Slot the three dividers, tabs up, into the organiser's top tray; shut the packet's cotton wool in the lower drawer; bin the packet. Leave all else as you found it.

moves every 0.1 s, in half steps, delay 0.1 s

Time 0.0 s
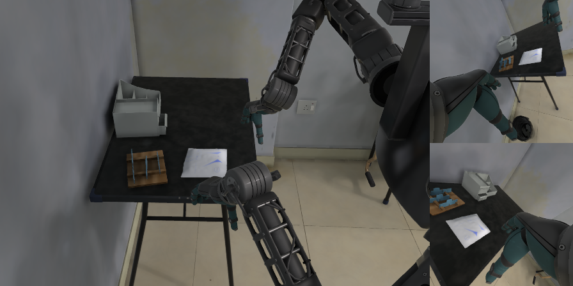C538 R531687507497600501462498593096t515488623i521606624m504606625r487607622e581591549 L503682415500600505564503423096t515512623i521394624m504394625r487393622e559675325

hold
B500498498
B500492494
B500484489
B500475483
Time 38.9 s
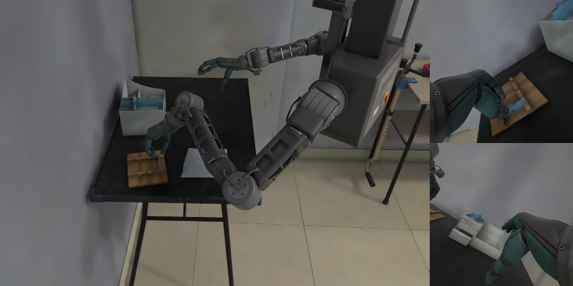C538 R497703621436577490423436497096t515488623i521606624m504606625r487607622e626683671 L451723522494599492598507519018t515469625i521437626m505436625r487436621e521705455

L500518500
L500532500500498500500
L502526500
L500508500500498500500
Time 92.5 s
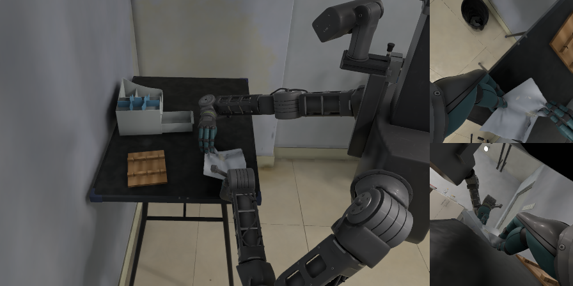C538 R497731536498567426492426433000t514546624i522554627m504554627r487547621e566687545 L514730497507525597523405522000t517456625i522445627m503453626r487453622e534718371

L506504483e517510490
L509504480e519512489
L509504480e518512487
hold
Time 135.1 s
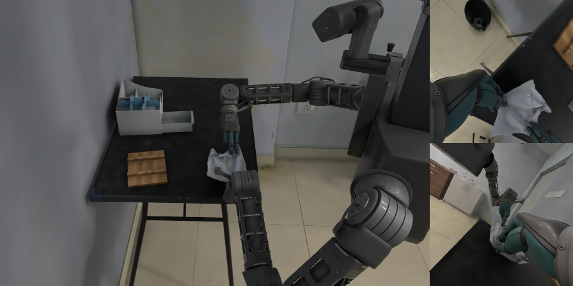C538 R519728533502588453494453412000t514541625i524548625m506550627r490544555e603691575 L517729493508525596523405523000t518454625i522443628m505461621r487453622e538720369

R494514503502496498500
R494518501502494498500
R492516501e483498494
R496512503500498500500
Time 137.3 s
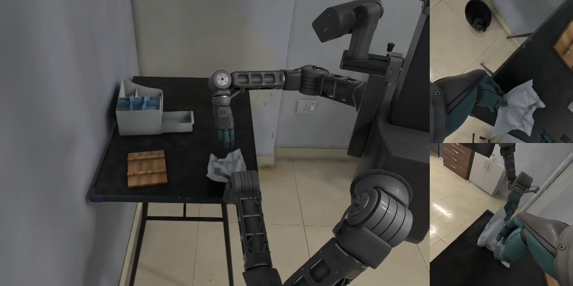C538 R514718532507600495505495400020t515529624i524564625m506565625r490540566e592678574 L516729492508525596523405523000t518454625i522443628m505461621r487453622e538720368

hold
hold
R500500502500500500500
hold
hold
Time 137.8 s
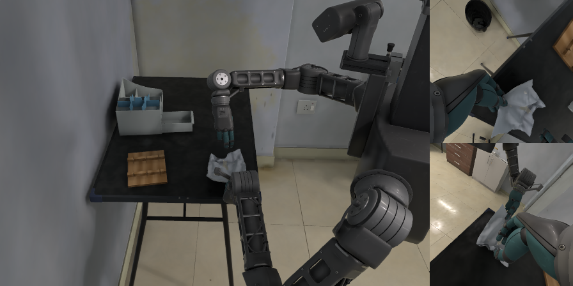C538 R513717532507600500506500400020t515529624i524564625m506565625r490540566e591677573 L517729492508525596523405523000t518454625i522443628m505461621r487453622e538720368

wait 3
R472502500
R446502502
R433502500
R441502498
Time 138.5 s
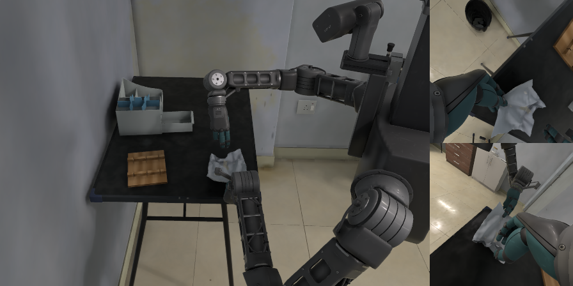C538 R508718532507600500505500400020t515529624i524564625m506565625r490540566e586677570 L517729492508525596523405523000t518454625i522443628m505461621r487453622e538720368

R468502501
R490500501502500502500
hold
hold
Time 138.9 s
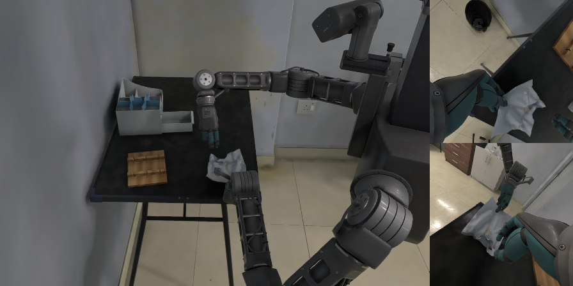C538 R500718532507600500506500400020t515529624i524564625m506565625r490540566e579676565 L516729492508525596523405523000t518454625i522443628m505461621r487453622e538720368

hold
hold
R500500500t500499500i500502501m500499500
Rt500490502i499512503m499492494
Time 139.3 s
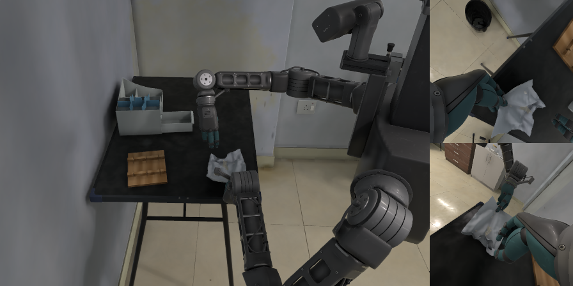C538 R500718532507600501506500400020t515529624i524565625m506565625r490540566e579676565 L517729492508525596523405523000t518454625i522443628m505461621r487453622e538720368

Rt499476502i497527502m499481477
Rt500465500i494534499m500481461
Rt501469497i495528496m501489460
Rt501481496i494515496m501497477
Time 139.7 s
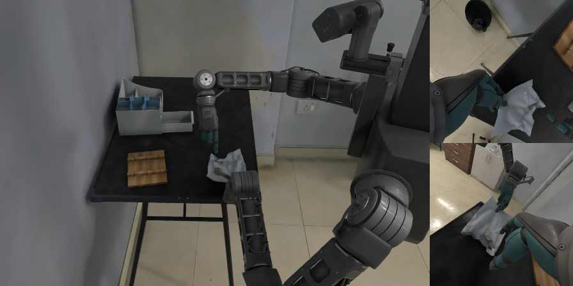C538 R500718532507600501506500400054t515501626i520596627m506544593r490540566e579676565 L516729492508525596523405523000t518454625i522443628m505461621r487453622e538720368

Rm500499491
Rm500500495
hold
R502502500498502500500t500517502i500489502m500501498
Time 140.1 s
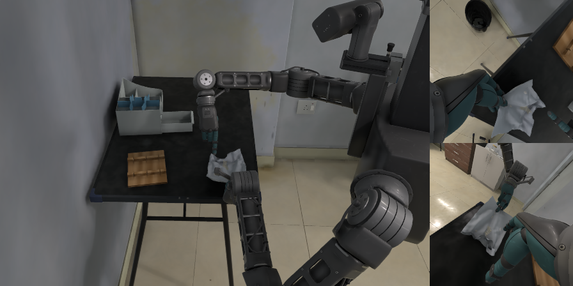C538 R500718532507600501506500400071t515488623i515606624m506543575r490540566e579676565 L517729492508525596523405523000t518454625i522443628m505461621r487453622e538720368

R504504499496504501500
R506506501496508501500t500515501i500485501
R506508501494508501500t500510500i500489500
R506508501494508501500t500511500i500490500
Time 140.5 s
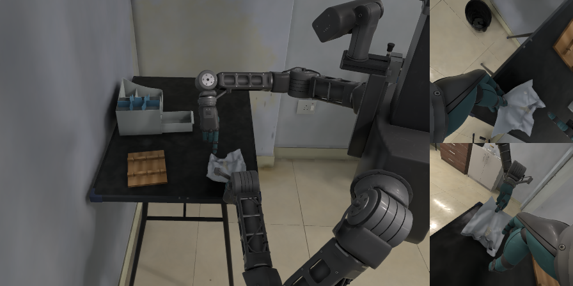C538 R501719532506600498503498400049t515504625i515593626m506543574r490540566e581677566 L516729492508525596523405523000t518454625i522443628m505461621r487453622e538720368

R506508499494508501500t500513500i500489500
R506508501494510501500t500510500i500489500
R506506501494510501500t500509500i500489500
R508506499494508501500t500509500i500487500
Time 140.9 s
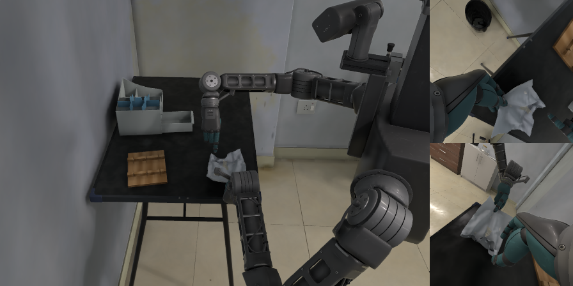C538 R502721532505600493495494400026t515519625i515577626m506543575r490540566e584679568 L516729492508525596523405523000t518454625i522443628m505461621r487453622e538720368

R506508499494508501500t500509500i500492500
R506508499494508501500t500504499i500493499
R506508501494508501500
R506508501496508501500t500506498i501491498m500500499r500500499e516500510
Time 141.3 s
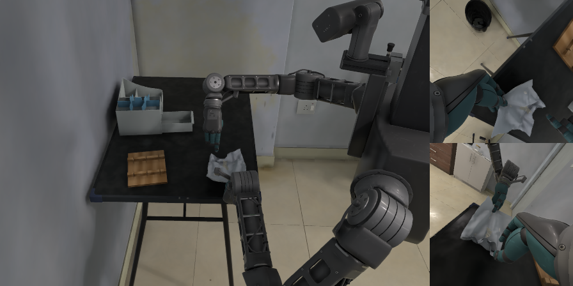C538 R503722532504599489490489401012t515527624i515566625m506543575r490540566e587681570 L516729492508525596523405523000t518454625i522443628m505461621r487453622e538720368

R506508499496508501500t500502500i500499500m500500499r500501500
R504508499496506501500t500510498i501491498m500500499r500500499
R502510502t499499501i499503501m500500501r500500501
R502510500t501507498i501493498m500500499r500500499
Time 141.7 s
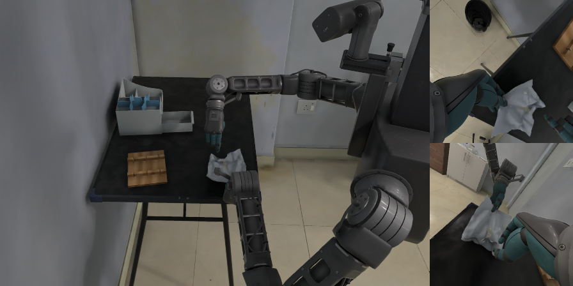C538 R504724532503599486485487402003t515534623i516559624m506543573r490540566e590682572 L517729492508525596523405523000t518454625i522443628m505461621r487453622e538720368

R500510500t500495501i499505501m500500501r500500501
R500508500t500496501
R500508500
R500510500
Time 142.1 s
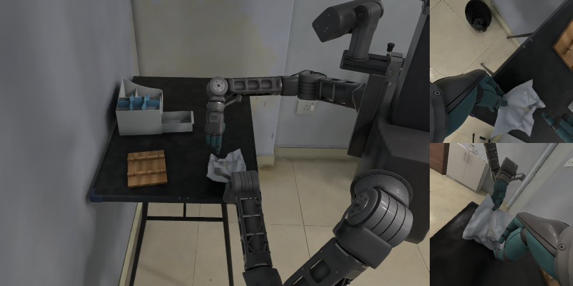C538 R505726532503599486485487402008t515530624i515563625m506543574r490540566e591682572 L517729492508525596523405523000t518454625i522443628m505461621r487453622e538720368

R500510500
R500510500
R500510500500502500500
R500508500
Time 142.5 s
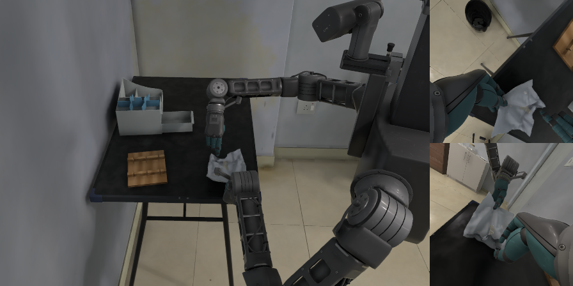C538 R505728532503599486485487402009t515529624i515564625m506543575r490540567e591683571 L517729492508525596523405523000t518454625i522443628m505461621r487453622e538720368

hold
hold
hold
R500506498
R502512498
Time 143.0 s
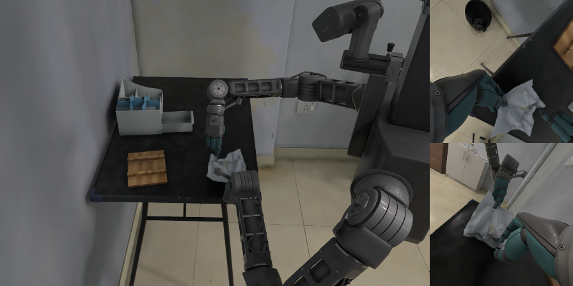C538 R505728532503599486484487402009t515529624i515564625m506543575r490540567e591684571 L517729492508525596523405523000t518454625i522443628m505461621r487453622e538720368

R501518496
R502518498
R500516498
R500516498
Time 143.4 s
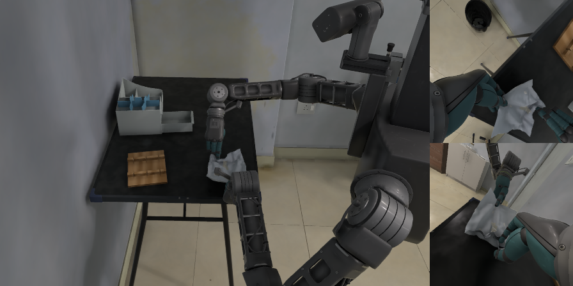C538 R505732531503599486484487402009t515529624i515564625m506543575r490540567e591685571 L517729492508525596523405523000t518454625i522443628m505461621r487453622e538720368

R501516496
R502516498
hold
R500504500
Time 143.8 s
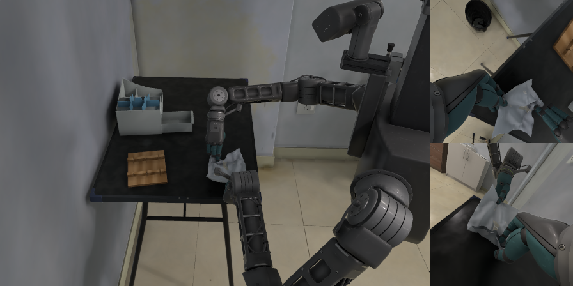C538 R505735531503599486484486402009t515529624i515564625m506543575r490540567e591686570 L517729492508525596523405523000t518454625i522443628m505461621r487453622e538720368

hold
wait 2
R502502498508498499500i499501501
R503504495516498498500
R505504495516500498500
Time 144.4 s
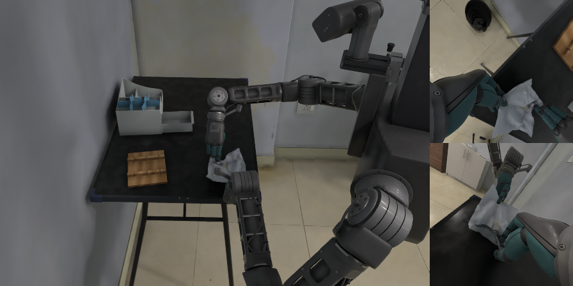C538 R505735531503599488484488402009t515529624i515564625m506543575r490540567e591686570 L517729492508525596523405523000t518454625i522443628m505461621r487453622e538720368

R512504496510500499500
R516502500
R518500499
R512500500
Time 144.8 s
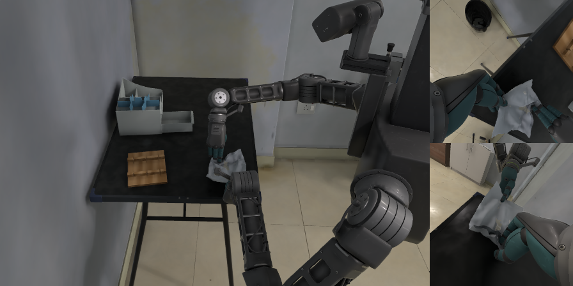C538 R507736530504600496485496401010t515529624i515564626m506543575r490540567e592685571 L517729492508525596523405523000t518454625i522443628m505462621r487453622e538720368

Ri500500499
hold
hold
Ri500501500
R502500500500502500500
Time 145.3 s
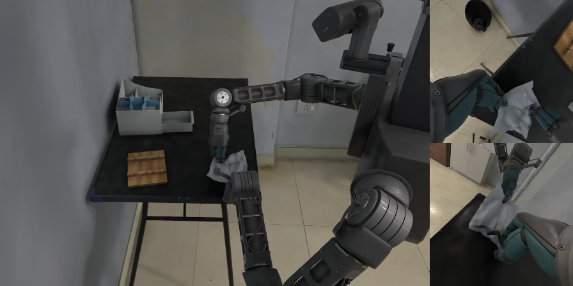C538 R508736530504600496485496401010t515529624i515564625m506543575r490540567e593685572 L516729492508525596523405523000t518454625i522443628m505462621r487453622e538720368

R502500500500516500500e516492512
R504500499500532500500
R508500499500540500500
R508502497500542500500
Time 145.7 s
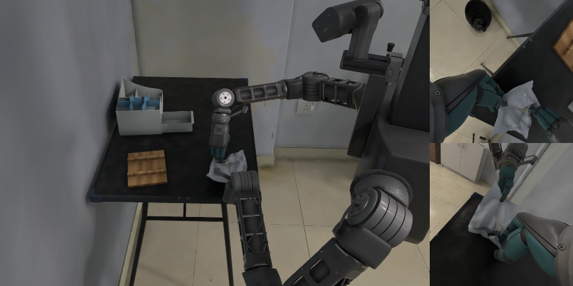C538 R509736530504600495474496404010t515529624i515564625m506543575r490540567e596684574 L516729492508525596523405523000t518454625i522443628m505462621r487453622e538720368

R506502497500540500500
R504500497500538500500
R504500497500524502500
hold
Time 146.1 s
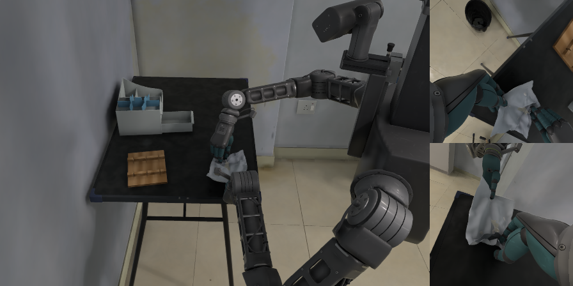C538 R510736530503600494447497415010t515529624i515564625m506543575r490540567e604684578 L517729492508525596523405523000t518454625i522443628m505462621r487453622e538720368

Ri499500501
R498500500500500500500
hold
hold
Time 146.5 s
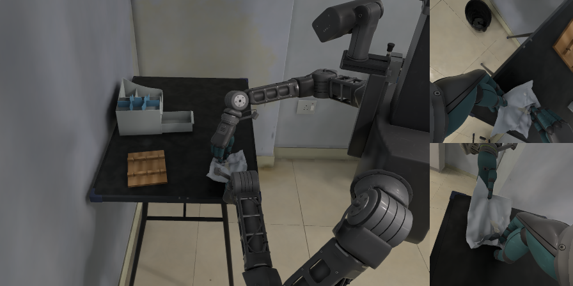C538 R510736530502600494444496418010t515529624i515564626m506543575r490540567e606683578 L516729492508525596523405523000t518454625i522443628m505462621r487453622e538720368

hold
R502500498500516500500t500505500i501492500
R501500494500530500500
R501502494500524500500t500505500i501491499
R499502496t500505500i501491499
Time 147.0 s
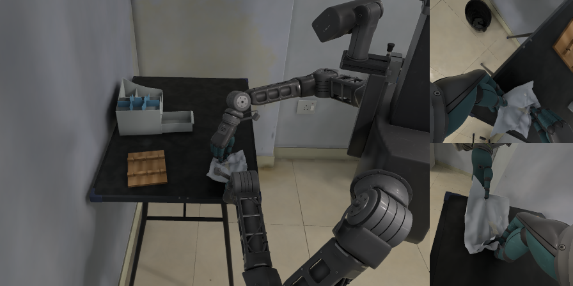C538 R510736529501600494435496424004t515533624i515560627m506543575r490540567e608683579 L516729492508525596523405523000t518454625i522443628m505462621r487453622e538720368

R495502495t500504500i501492499
R495500495t500505499i501492498
R495500495t500506500i502492498
Rt500507499i501496499
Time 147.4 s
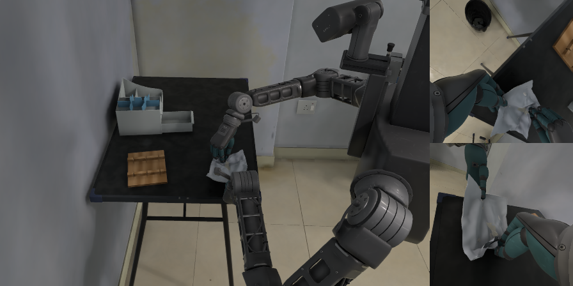C538 R509736528501600494432496426000t515535625i516554626m506543575r490540567e608683579 L516729492508525596523405523000t518454625i522443628m505462621r487453622e538720368

Rt501511496i502489496m500500499r500500499
Rt503528488i505471486m500500497r500500497
Rt505541476i509457472
Rt506543474i510455468m500500497r500500497
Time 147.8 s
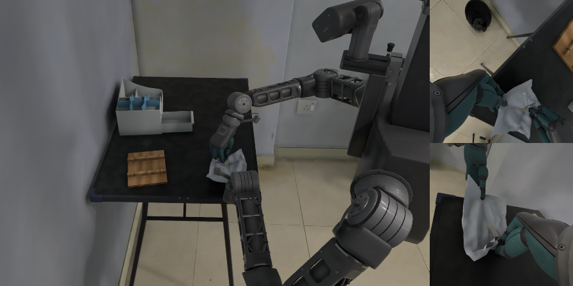C538 R509736528501600494432496426000t515538624i517553626m506543573r490540565e607683579 L516729492508525596523405523000t518454625i522443628m505462621r487453622e538720368

Rm500500497r500500497
Rm500500497r500500497
Rm500500497r500500497
Rm500500497r500500497
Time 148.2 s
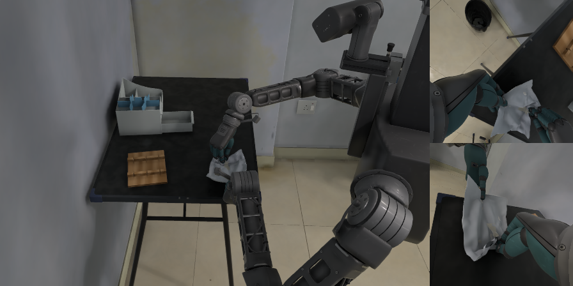C538 R509736528501600494432496426000t515541624i516554626m506544569r490540561e607683579 L517729492508525596523405523000t518454625i522443628m505462621r487453622e538720368

Rm500500497
Rm500500497r500501497
Rm500500497
Rm500501498
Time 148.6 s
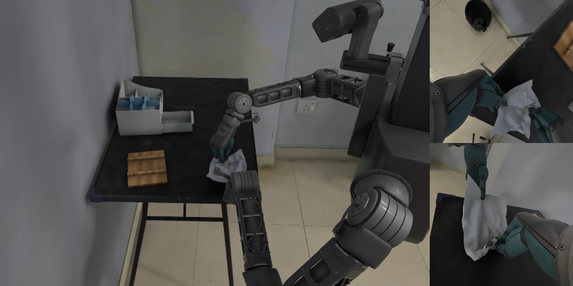C538 R509736528501600494432496426000t515541623i516554626m506544565r490541557e607683579 L517729492508525596523405523000t518454625i522443628m505462621r487453622e538720368

Rm500501498r500501499
hold
Rm500501499r500502499
hold
hold
hold
hold
hold
hold
hold
hold
hold
hold
hold
Ri511453467
hold
hold
hold
hold
hold
hold
hold
hold
hold
hold
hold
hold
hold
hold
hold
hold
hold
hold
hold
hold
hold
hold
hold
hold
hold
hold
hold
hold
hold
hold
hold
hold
Ri511453468
hold
hold
hold
hold
hold
hold
hold
hold
hold
hold
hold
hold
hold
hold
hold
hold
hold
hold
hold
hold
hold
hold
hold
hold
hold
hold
Ri511453467
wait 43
R501500504494494503500
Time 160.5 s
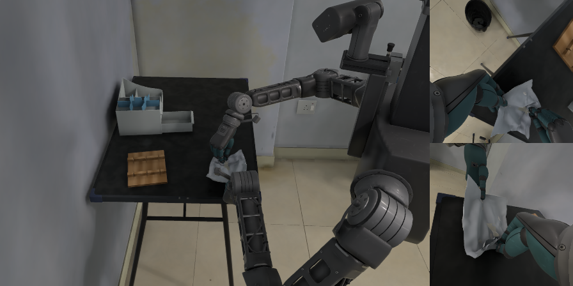C538 R509736528501600494432496426000t515542623i516555626m506545563r490543556e607683579 L517729492508525596523405523000t518454625i522442628m505462621r487453622e538720368

R501498510487486508500
R502500516481480511500
R503500520477476511500i511453467
R501498520475474512500
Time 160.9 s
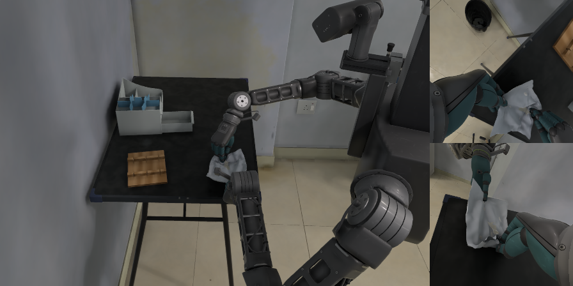C538 R509735529497599484441485421000t515542623i516555626m506545563r490543556e609685579 L517729492508525596523405523000t518454625i522442628m505462621r487453622e538720368

R501498520476474514500
R501498520476476514500
R501498518478476513500e488516490
R500498516482480513500
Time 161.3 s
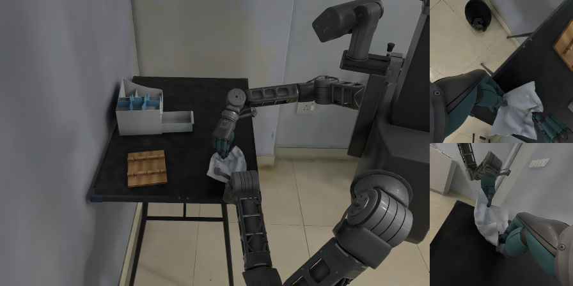C538 R510735533492594466459465416000t515542623i516555626m506545563r490543556e609690577 L517729492508525596523405523000t518454625i522442628m505462621r487453622e538720368

R500498514485484510500
R501502510i511452467
hold
R499500506502500500500
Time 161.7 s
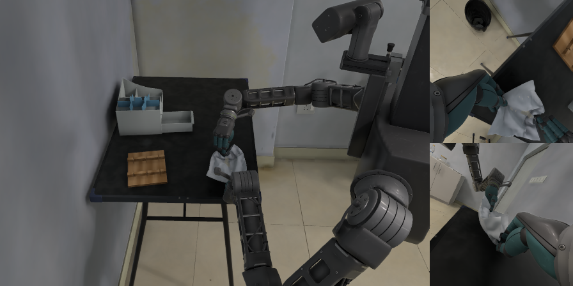C538 R510734534490589456469455416000t515543623i516557627m506545563r490543556e606693575 L517729492508525596523405523000t518454625i522442628m505462621r487453622e538720368

hold
hold
hold
hold
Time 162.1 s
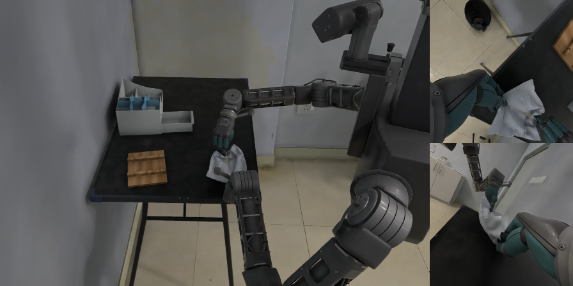C538 R510734534490589456470455416000t515544623i516557627m506545563r490543556e606693575 L517729492508525596523405523000t518454625i522442628m505462621r487453622e538720368

hold
hold
R501502504494502501500
R501504506484502504500
R503506508477502507500
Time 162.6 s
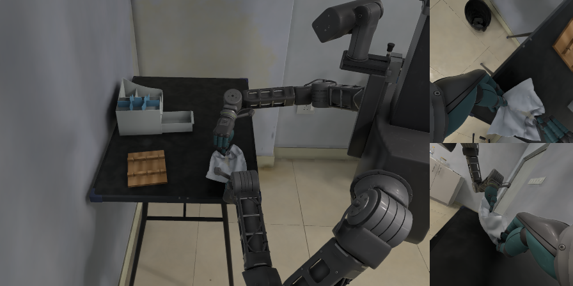C538 R510734534489588453469452418000t515544623i516557627m506545563r490543556e606693575 L516729492508525596523405523000t518454625i522442628m505462621r487453622e538720368

R503506508473502510500
R501508508471502510500
R501508506473502508500
R501506506477502507500
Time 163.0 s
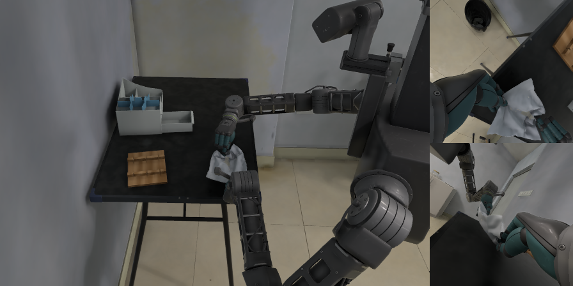C538 R510735535483576437473435429000t515544623i516557627m506545563r490543556e607698572 L517729492508525596523405523000t518454625i522442628m505462621r487453622e538720368

R501504506483502507500
R501502504490500503500
hold
hold
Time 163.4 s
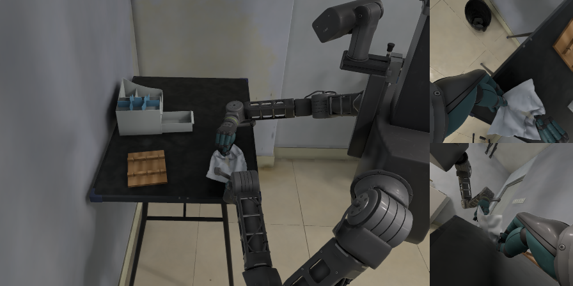C538 R510735535480568429475427437000t515544623i516557627m506545563r490543556e607702570 L517729492508525596523405523000t518454625i522442628m505462621r487453622e538720368

R500494498511496492500t506537476i510453470
R499490496520490487500t504526485i508462479m500500502r500499502
R498488498526488486500t501504497i502487494m500498506r500497506
R496492501526486486500t500487501i499507498m500497508r500498506
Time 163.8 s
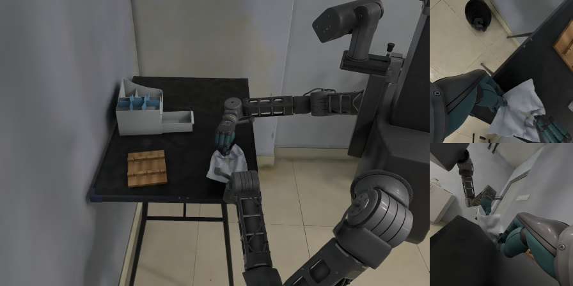C538 R510735535486574435474434430000t515543623i516556627m506545564r490543557e606700570 L517729492508525596523405523000t518454625i522442628m505462621r487453622e538720368

R498494500526486486500t500485502i499510499m500499508r500498507
R498496500526486486500t499484502i499511499r500499506
R498496498527486488500t499493501i499506500m500500502
R496496501527486488500t500499500i500501500m500500502
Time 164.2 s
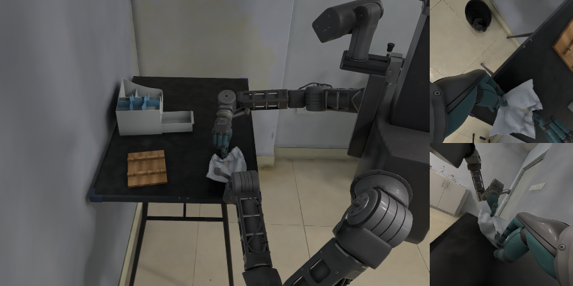C538 R510734535498584446476448418010t515529624i515564625m506543572r490540565e600695571 L517729492508525596523405523000t518454625i522442628m505462621r487453622e538720368

R496496499527486488500
R496498499525484490500
R495498495525484490500
R495498493527484490500
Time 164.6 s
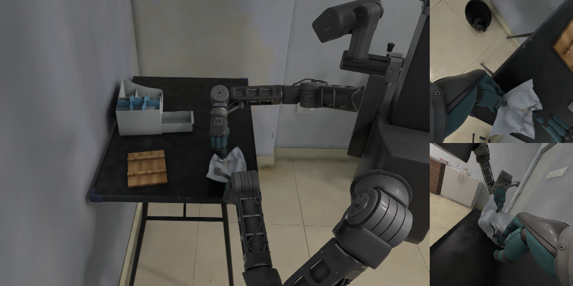C538 R510734535511593465483467407011t515528624i515566625m506543574r490540566e594690570 L517729492508525596523405523000t518454625i522442628m505462621r487453622e538720368

R495498493527484492500
R495498495525484492500e468474488
R497498496516490496500
hold
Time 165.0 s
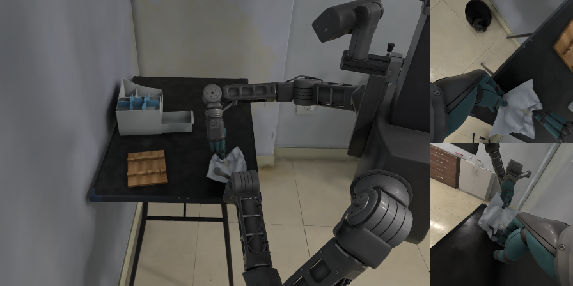C538 R509733535520597484492486401011t515528624i515566625m506543574r490540566e587686568 L517729492508525596523405523000t518454625i522442628m505462621r487453622e538720368

hold
hold
R498492502490500501500t500505500i500496500
R497484507480500503500
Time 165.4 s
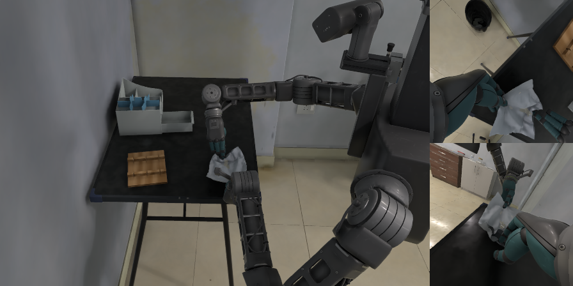C538 R509733535520597485493487401011t515528624i515566625m506543574r490540566e586685567 L517729492508525596523405523000t518454625i522442628m505462621r487453622e538720368

R497486508472500504500t500505500i500496500
R499494508468500503500t500504500i500496500
R497500507464498501500t500504500i501496500
R497504507464496499500t500504500i501496500
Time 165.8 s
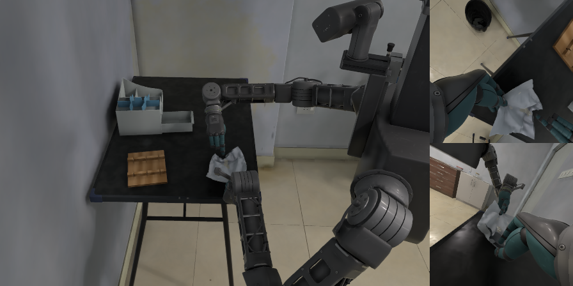C538 R509731536517592465493466406002t515534624i516560625m506543574r490540566e586687566 L517729492508525596523405523000t518454625i522442628m505462621r487453622e538720368

R495506507464496499500t500504500i501496500
R495504509465498499500t500504500i500496500
R497504507472498500500t500504500i500496500
R499504504478498499500t500504500i500496500
